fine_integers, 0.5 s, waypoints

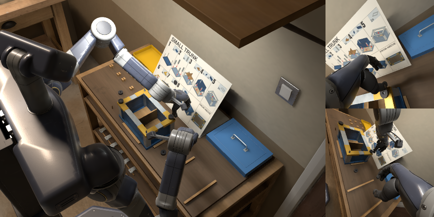R 413 -148 218, 0 0 -100, 77 63 0, 34, tips 15 22 124, 23 71 126, 7 72 125, -10 40 66, -21 39 59. L 565 47 140, -1 0 -100, -98 -18 1, 46, tips 17 -19 124, 24 -80 125, 6 -80 125, -10 -40 66, -21 -39 60. Base. Camera -33 -647 1222, 38 53 -76, 81 -59 0
41278,-14844,21764,13424,28400,44,3385,1488,2237,12414,2348,7084,12568,680,7160,12545,-992,4023,6581,-2114,3930,5928,56520,4696,14030,24092,-20118,-100,4642,1681,-1877,12387,2420,-8013,12503,604,-8027,12507,-985,-3992,6595,-2142,-3866,5973,0,0,0

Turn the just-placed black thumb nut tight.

41221,-14871,21781,13424,28393,41,3424,1498,2201,12494,2351,7080,12570,677,7165,12541,-998,4021,6526,-2171,3935,5863,54029,4762,13950,24466,-19635,-63,5223,1637,-1243,12435,2417,-8018,12501,600,-8032,12503,-991,-3996,6573,-2119,-3861,5978,-11,3,2
